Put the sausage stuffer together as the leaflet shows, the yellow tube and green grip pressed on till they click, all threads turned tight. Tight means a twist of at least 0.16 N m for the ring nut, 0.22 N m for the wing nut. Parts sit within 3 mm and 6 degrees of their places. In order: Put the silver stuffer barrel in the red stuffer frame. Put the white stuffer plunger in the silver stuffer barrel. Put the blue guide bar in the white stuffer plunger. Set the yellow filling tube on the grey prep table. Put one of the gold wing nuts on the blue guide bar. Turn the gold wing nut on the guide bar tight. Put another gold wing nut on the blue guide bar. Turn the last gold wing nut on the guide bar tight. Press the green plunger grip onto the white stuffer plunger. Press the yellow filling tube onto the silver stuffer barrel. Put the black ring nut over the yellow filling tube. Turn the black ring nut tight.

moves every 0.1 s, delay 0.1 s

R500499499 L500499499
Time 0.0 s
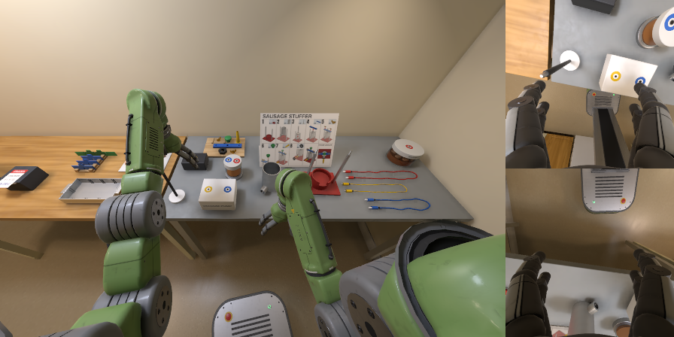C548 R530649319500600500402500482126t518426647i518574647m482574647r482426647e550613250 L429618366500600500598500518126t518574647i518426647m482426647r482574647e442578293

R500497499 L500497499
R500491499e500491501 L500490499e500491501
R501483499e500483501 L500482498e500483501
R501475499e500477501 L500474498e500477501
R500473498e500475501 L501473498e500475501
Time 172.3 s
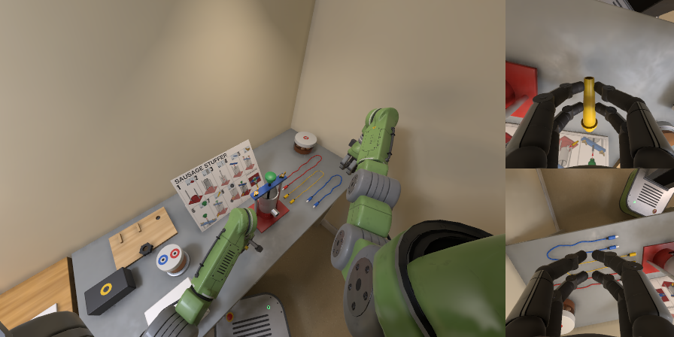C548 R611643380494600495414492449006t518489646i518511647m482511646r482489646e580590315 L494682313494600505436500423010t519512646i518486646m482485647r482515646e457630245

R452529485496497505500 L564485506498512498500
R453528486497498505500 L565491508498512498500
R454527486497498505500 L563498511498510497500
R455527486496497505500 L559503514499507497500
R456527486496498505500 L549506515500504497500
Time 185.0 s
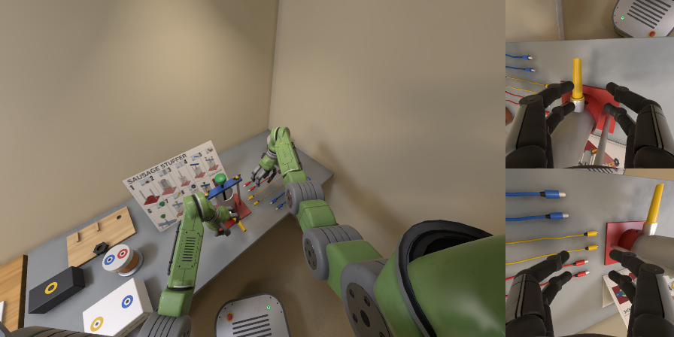C548 R515666385471593479425464444059t518462647i518537647m482538647r482462647e542605321 L475671330530593521428537441049t518532647i518468646m482468646r482532647e452633241

Re500497501 L449506495502496494500e499509498
L440501499500496498500
L434494502498497502500
L432490503495497504500
L432485505494497507500
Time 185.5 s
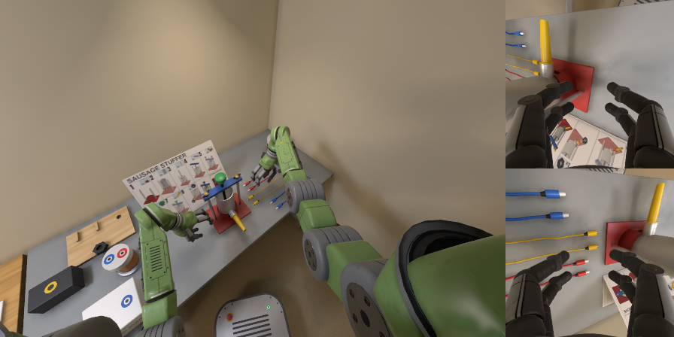C548 R515665385471593479425464444059t518462647i518537647m482538647r482462647e542604321 L446672328537589527436545438050t518533647i518467646m482467646r482533647e450634241

L433483507493498509500
L434481509491498510500
L434479510491498511500
L434480508491496512500
L434483505490493511500
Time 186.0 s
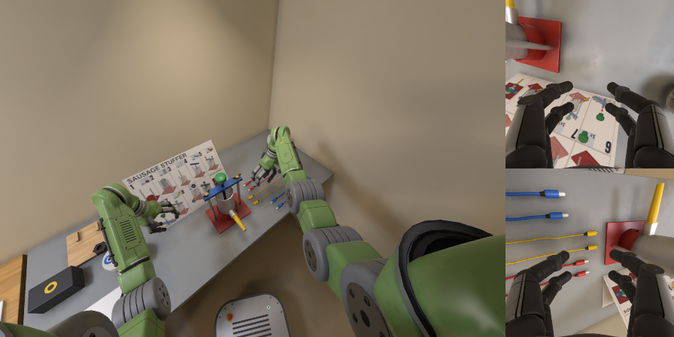C548 R515665385471593479425464444059t518462647i518537647m482538647r482462647e542604321 L410664332523596516433528431050t518533647i518467646m482467646r482533647e437625260

L433488501491489510500
L432493496492486509500
L432500490492481508500
L434505486494476507500
R501499498 L437511481496472506500
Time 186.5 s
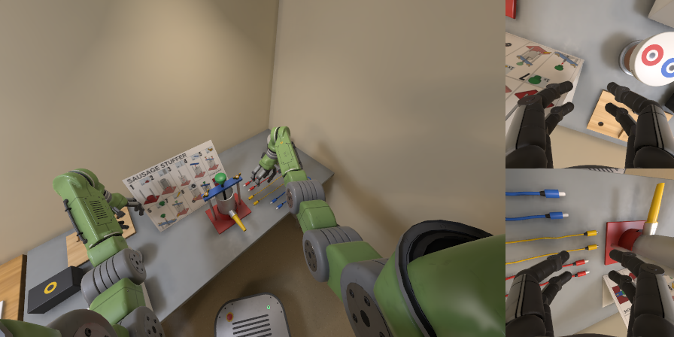C548 R515666385471593479425464444059t518462647i518537647m482538647r482462647e542604320 L374660331507600503448506415050t518533647i518467646m482467646r482533647e420614272

L441516477497469505500e472493502
L448520475498469504500
L455521476499470503500
L466519479500475502500
L475514483501480501500
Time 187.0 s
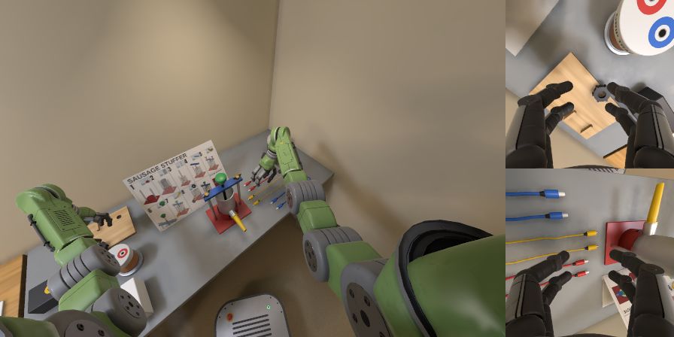C548 R515666385471594479425465444059t518462647i518537647m482538647r482462647e542604320 L343670319501600499498499400050t518533647i518467646m482467646r482533647e404612273

L483511487500484501500
L487508490500488501500
L493505493500493501500
hold
hold
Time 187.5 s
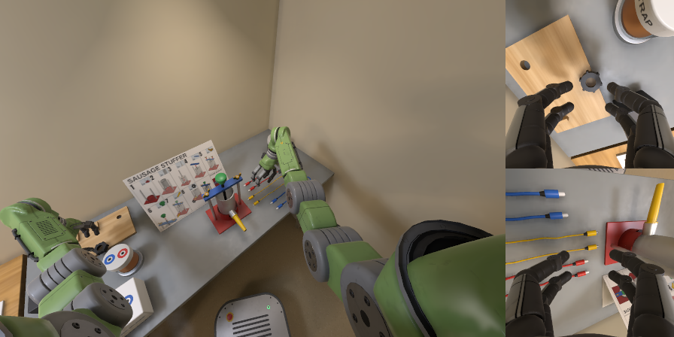C548 R516666385471593479425465444059t518462647i518537647m482538647r482462647e542604320 L334677313501600500525499403050t518533647i518467646m482467646r482533647e398611271

hold
hold
hold
R503500499 L503498500
L504498500
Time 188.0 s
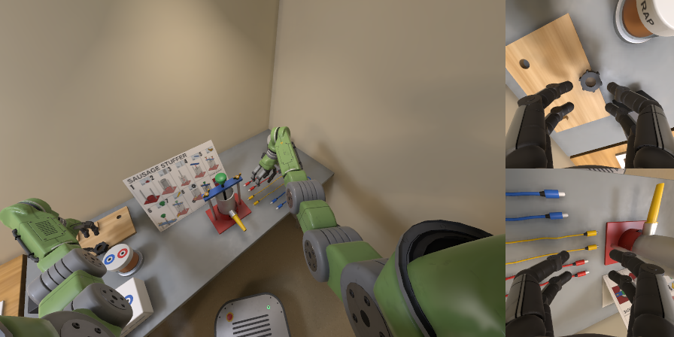C548 R515666385471593479425465444059t518462647i518537647m482538647r482462647e542604320 L333676313500600500525500403050t518533647i518467646m482467646r482533647e398611271

hold
L502498499
hold
hold
L501506498500504500500
L501513498500508500500
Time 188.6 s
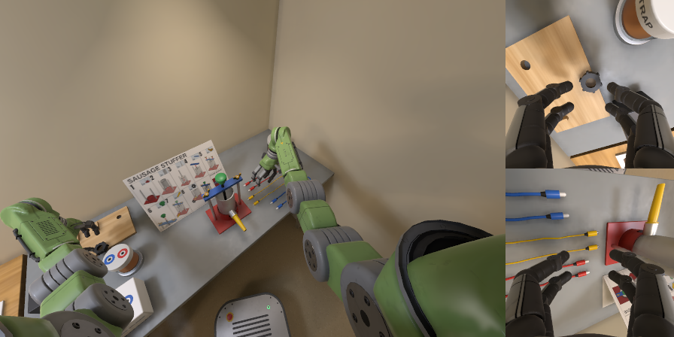C548 R516666385471593479425465444059t518462647i518537647m482538647r482462647e543604320 L334676313500600500524500403050t518533647i518467646m482467646r482533647e399611271

L502520498501511500500
R502499499 L502524498501512501500
L502525498500509501500
L502521499
L501516500
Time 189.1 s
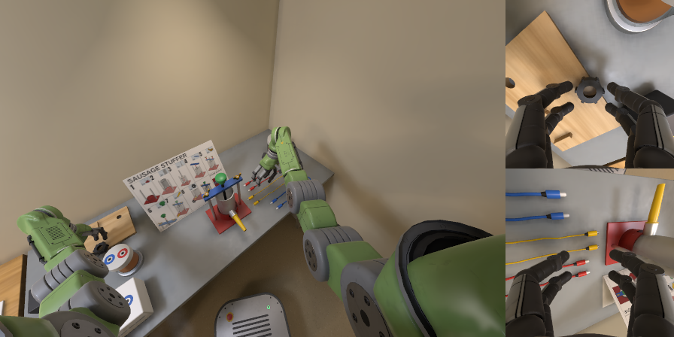C548 R516666385471594479425465444059t518462647i518537647m482538647r482462647e543604321 L334688313500600500507500400050t518533647i518467646m482467646r482533647e398613271

L501514499t500497500i500503500m500502500r500497500
L501507499t500492500i500508500m500508500r500491500
Lt500488500i500512500m500511500r500488500
Lt500488500i500512500m500511500r500488500
L502498499500501500500t500498499i500503499m500503499r500496499
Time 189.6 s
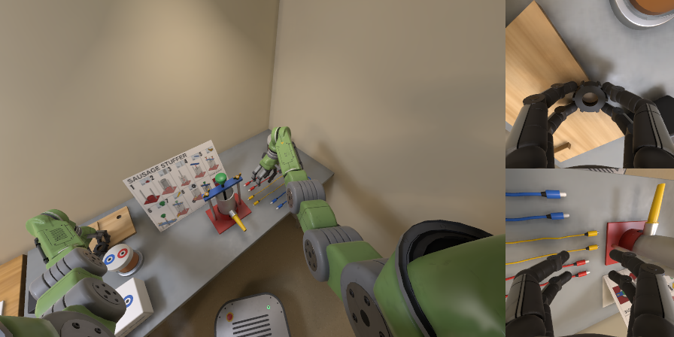C548 R516666385471593479425465444059t518462647i518537647m482538647r482462647e543604320 L334694313500600500507500400032t518523647i518475647m482475646r482524647e397612271

Lt500493497i500511496m500511497r500489496
Lt500487495i500520492m500519493r500481492
Lt500486495i500520493m500520493r500480493
Lt500489497i500515495m500515495r500485495
hold
Li500516495r500485495
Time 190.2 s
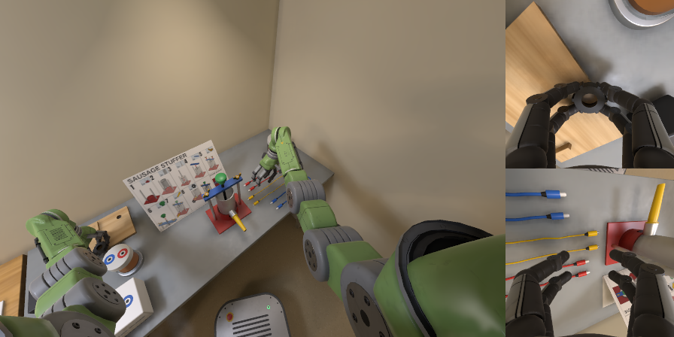C548 R516666385471593479425465444059t518462647i518537647m482538647r482462647e543604320 L334694313500600500506500400026t518521646i518479646m482478645r482521646e397612272

Lt500489496m500515495r500484495
hold
L501497499t500488496i500518494m500517495r500483494
L501489499m500517494
L502480499t500487495r500482493
L506472501501500502500i500519493m500518493r500481493
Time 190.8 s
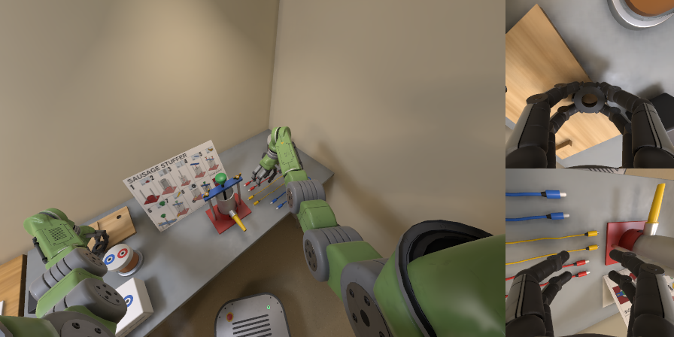C548 R516666385471594479425465444059t518462647i518537647m482538647r482462647e543604320 L334691313500600500506500400026t518521646i518479646m482479646r482521646e398612271

L510466504502501503500t500486495i500520493m500520493r500480493
L516460508502502505500t500485494i500523491m500522491r500478491
L522455512503503508500m500522492
L528452515503504510500
L531449517503505511500
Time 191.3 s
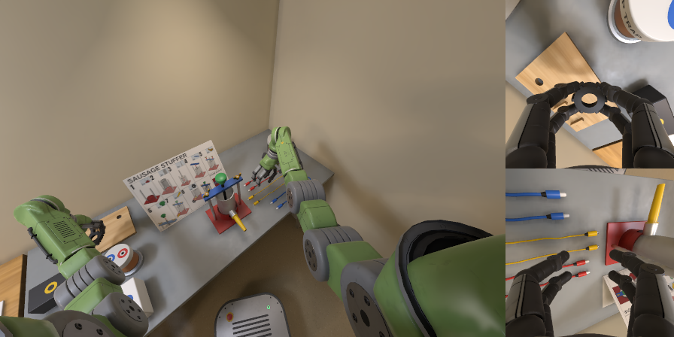C548 R516666385471593479425465444059t518462647i518537647m482538647r482462647e543604321 L341671317490599505503505400025t519520646i518479646m482479645r482521646e408618268

L533447519503505512500
L536446520504506512500
L539446519504507513500
L543447517504509515500
L549451511503512516500
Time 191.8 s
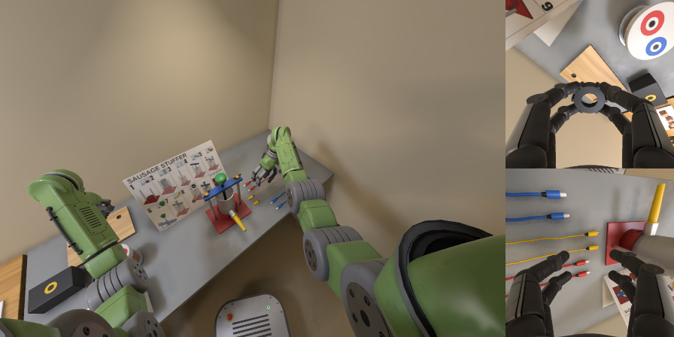C548 R516666385471593479425464444059t518462647i518537647m482538647r482462647e542604320 L359643327468594514490511401025t519520646i518479646m482479646r482521646e423620267

L554456505502515517500
R501499498500500500500 L558463498501518518500
L562469492500521520500
L564477486498522520500
L565484480496523521500
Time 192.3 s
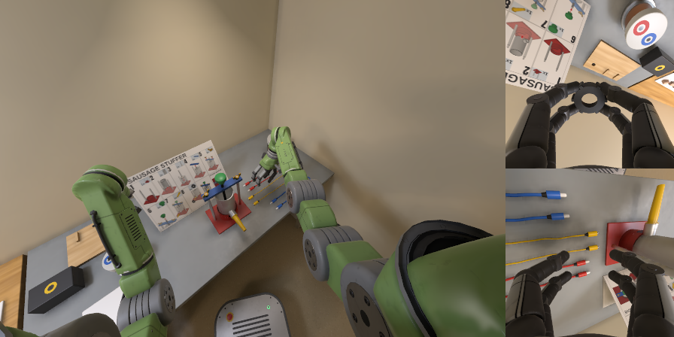C548 R516666385471593479425464444059t518462647i518537647m482538647r482462647e542604321 L388623328445578531456505410025t519520646i518479646m482479646r482521646e442624257

L565492475495523522500e524508438
L564498473494523522500e510504433
L564504473493522523500e492501437
L564509475493520524500
L564515480494519524500
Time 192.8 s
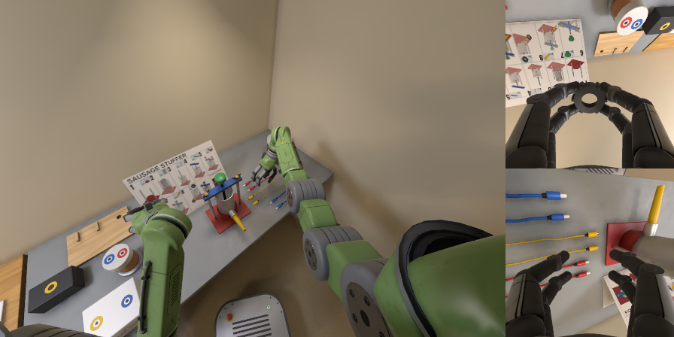C548 R516666385471593479425464444059t518462647i518537647m482538647r482462647e542604321 L421620316434557549429473436025t519520646i518479646m482479646r482521646e450628226

L563521484495517523500
L562528488495515522500
L561534492496514521500
L559539497497513520500
L557543500498511518500
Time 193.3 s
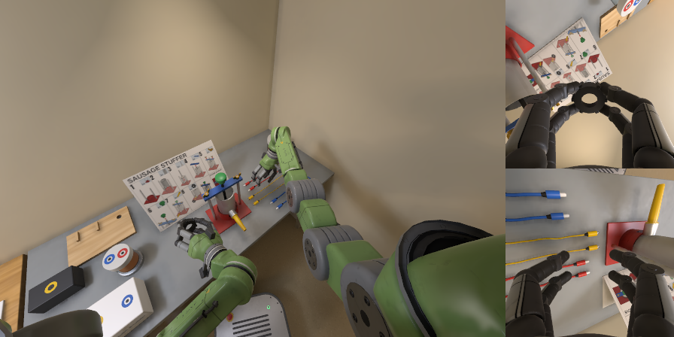C548 R516666385471593479425465444059t518462647i518537647m482538647r482462647e542604321 L454633309431533565432439459025t519520646i518479646m482479646r482521646e436627224

L554546502499510516500
L550548505499509515500
L546548507500508513500
L543548508500507512500
L540546509500506511500
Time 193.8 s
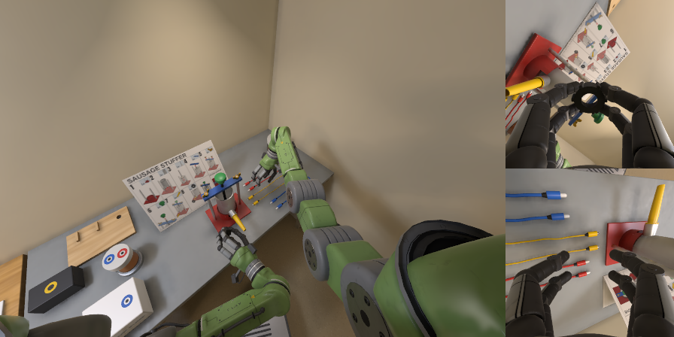C548 R516666385471593479425465444059t518462647i518537647m482538647r482462647e542604321 L480656313435514575446422468025t519520646i518479646m482479646r482520646e449635235

L537543509500506511500
L533539508500506510500
L527535508500505509500
L520528508499503507500
L512521508499502504500
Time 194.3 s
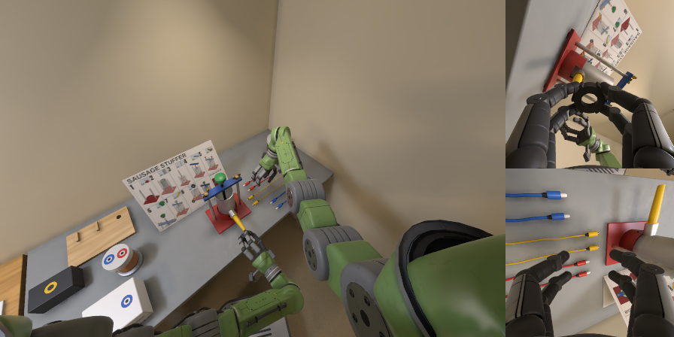C548 R516666385471593479425464444059t518462647i518537647m482538647r482462647e542604321 L497677318439500579460413470025t519520646i518479646m482479646r482520646e471638243

L503514508
L496508508499501500500
L495504505
hold
hold
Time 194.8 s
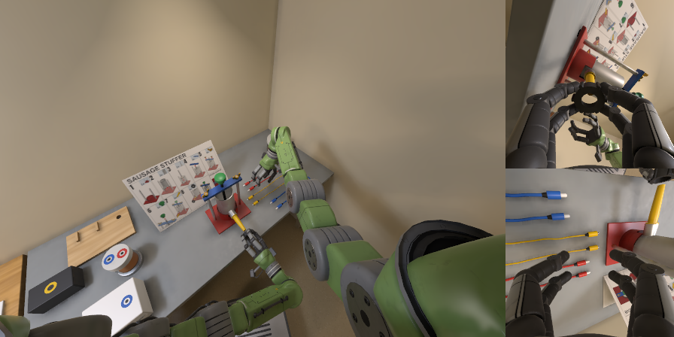C548 R516666385471593479425464444059t518462647i518537647m482538647r482462647e542604321 L498682322440500580462412472025t519520646i518479646m482479646r482520646e478637247

hold
hold
L499499499
L496499502
L492498507
L487498513
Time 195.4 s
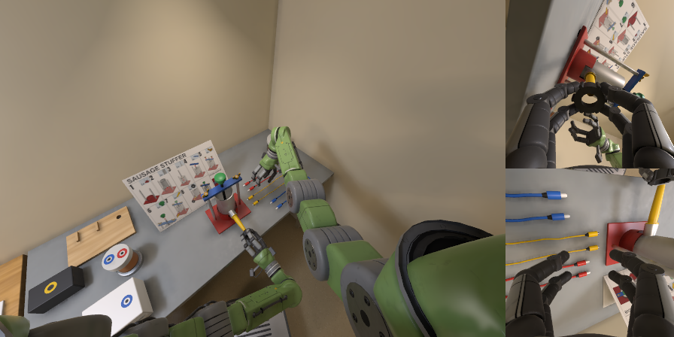C548 R516666385471593479425464444059t518462647i518537647m482538647r482462647e541604321 L497682323440500580462412472025t519520646i518479646m482479646r482520646e477638247

L484499518
L482500521500501501500
L482499522
L483499520i501522491m501522491r501479492
L487499516
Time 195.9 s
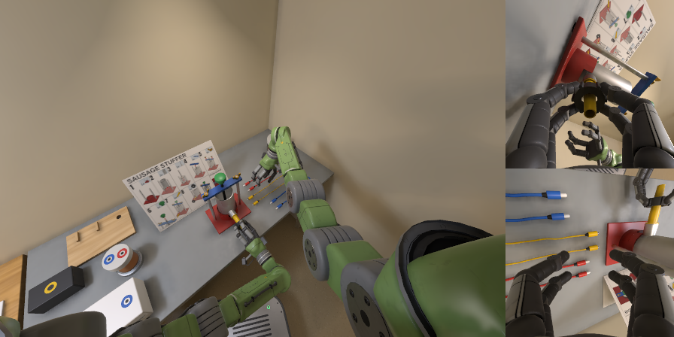C548 R516666385471593479425464444059t518462647i518537647m482538647r482462647e542604321 L489682333441500581463411472025t519520646i518479646m482479646r482520646e473639249

L491500510
L496499504
hold
hold
hold
L499500499
